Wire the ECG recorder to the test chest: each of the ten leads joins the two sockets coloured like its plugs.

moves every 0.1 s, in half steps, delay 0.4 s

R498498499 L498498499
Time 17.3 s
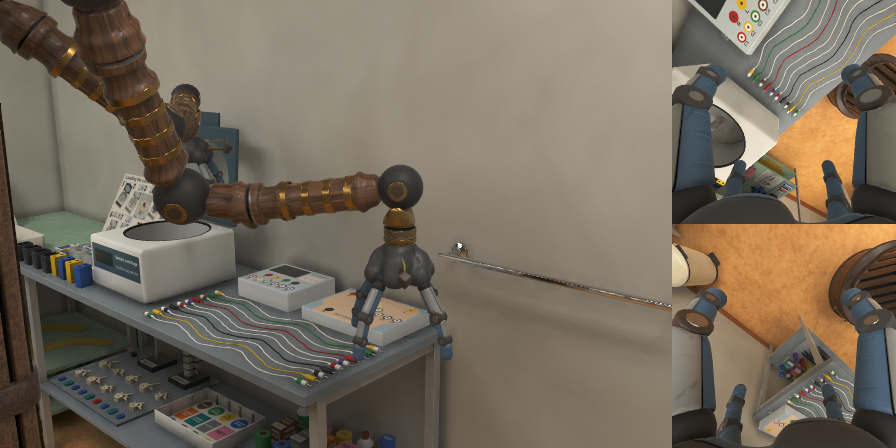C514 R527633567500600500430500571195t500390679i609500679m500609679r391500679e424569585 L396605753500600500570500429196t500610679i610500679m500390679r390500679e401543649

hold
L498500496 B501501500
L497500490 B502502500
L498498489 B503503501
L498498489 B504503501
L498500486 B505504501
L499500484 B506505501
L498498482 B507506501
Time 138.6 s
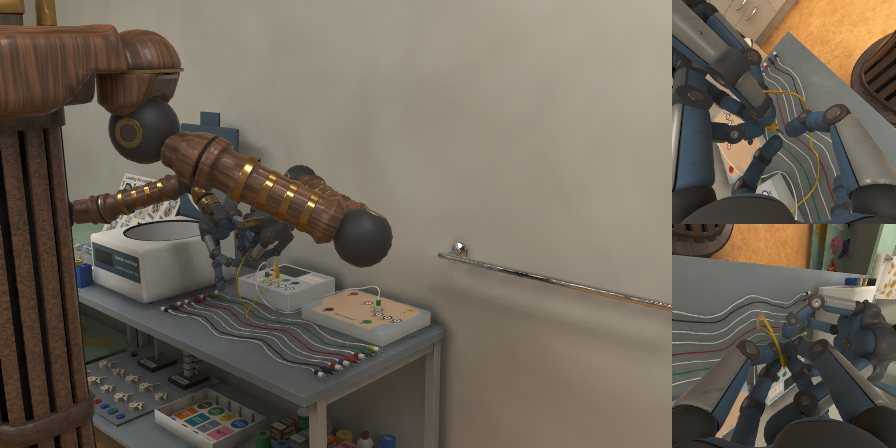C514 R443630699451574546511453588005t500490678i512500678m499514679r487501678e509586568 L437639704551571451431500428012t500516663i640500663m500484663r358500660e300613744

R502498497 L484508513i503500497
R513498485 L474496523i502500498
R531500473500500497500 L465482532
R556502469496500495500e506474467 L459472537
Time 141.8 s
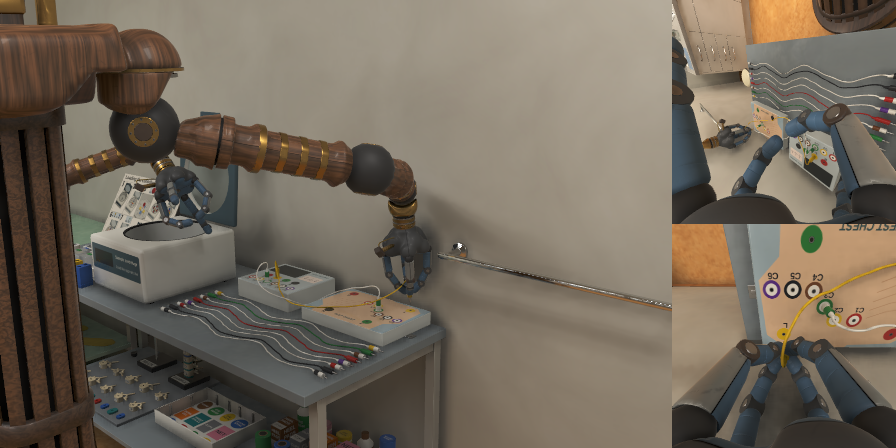C514 R547662718509599510497491600005t500490678i512500678m499514679r487501678e514562614 L399619743551571451415550484013t500516663i646500658m500484663r354500657e268596743

hold
L501498496
hold
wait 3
R500500497
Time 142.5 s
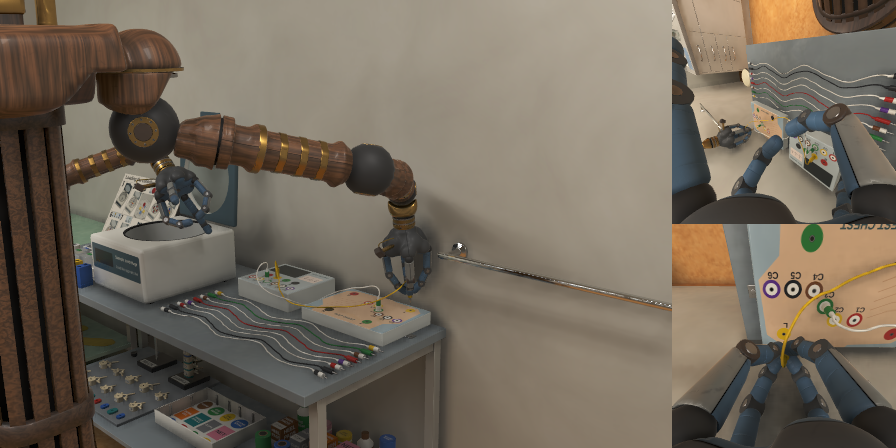C514 R547662718509599510497490600005t500490678i512500678m499514679r487501678e514562614 L399619743551571451415550483013t500516663i646500658m500484663r354500657e268596743

R500506497
R498510496
R498514496
R500518497
R498520499
R498518499
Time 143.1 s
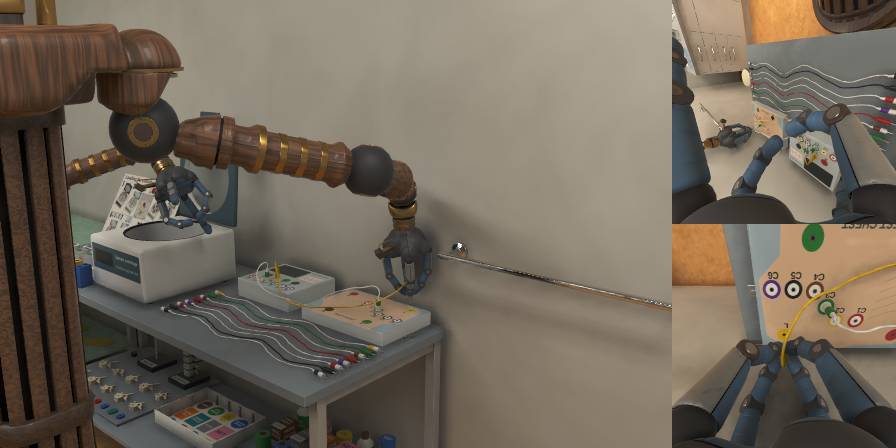C514 R547663718509599510497491600005t500490678i512500678m499514679r487501678e514563614 L399619743551571451415550483013t500516663i646500658m500484663r354500657e268596743

R500514497
R500510497
R500506497
hold
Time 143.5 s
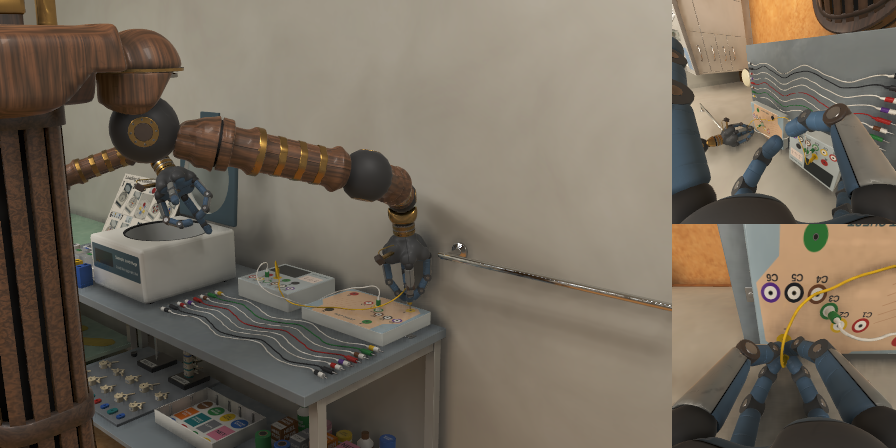C514 R547668718509599510497491600005t500490678i512500678m499514679r487501678e513566615 L399619743551571451415550483013t500516663i646500658m500484663r354500657e268596743

hold
R498504499
R500506497
R498512496
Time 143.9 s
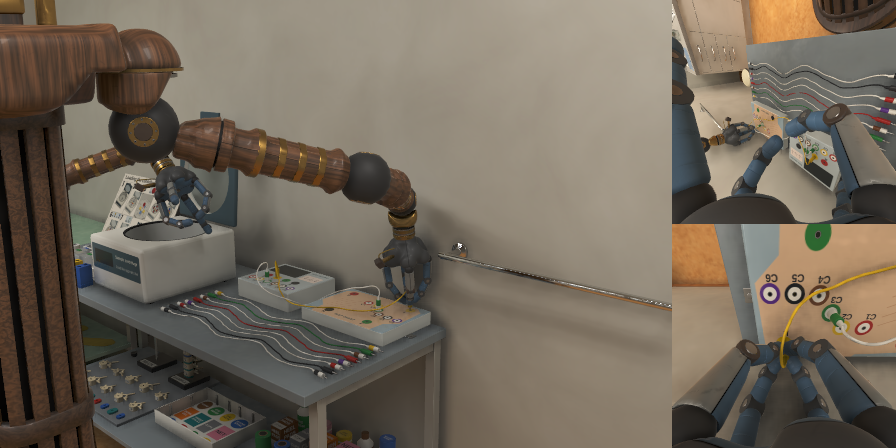C514 R547669718509599510497490599005t500490678i512500678m499514679r487501678e512567615 L399619743551571451415550483013t500516663i646500658m500484663r354500657e268596743

R498518496
R500524497
R498530496e491514516
R498534496e491514516
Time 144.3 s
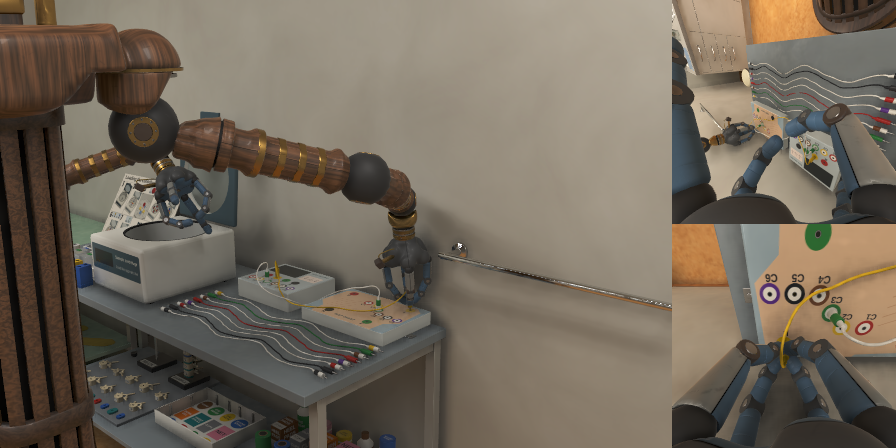C514 R547669718510599510497490599005t500490678i512500678m499514679r487501678e512567615 L399619743551571451415550483013t500516663i646500658m500484663r354500657e268596743

R498538496
R496536495
R493530495i453500455
hold
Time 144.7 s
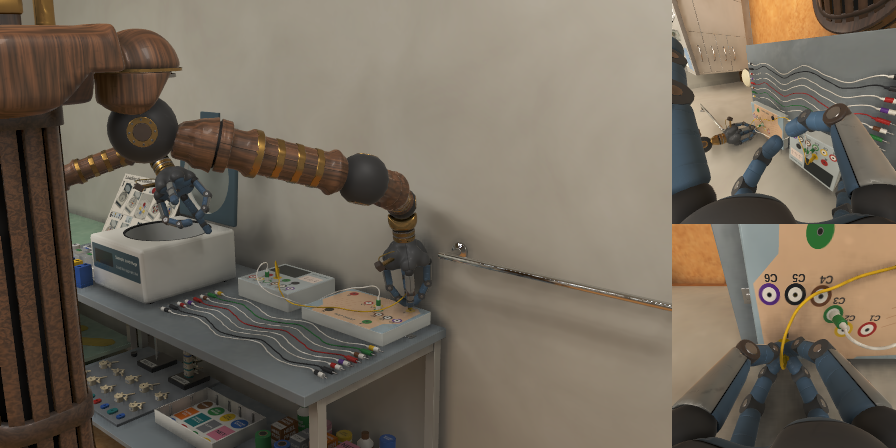C514 R548671718510599510497490599005t500490678i511500678m499515679r487501678e512568616 L399619743551571451415550484013t500516663i646500658m500484663r354500657e268597743

hold
R495522494t500520487i472500481m501470480r529499480
R495514494t500499500i499500500m500499500r501500500
R496506495i501500500m500501500r499500500
R495502497t500499500i501500500
R495500497t500499499i502500499m501501499r500500499
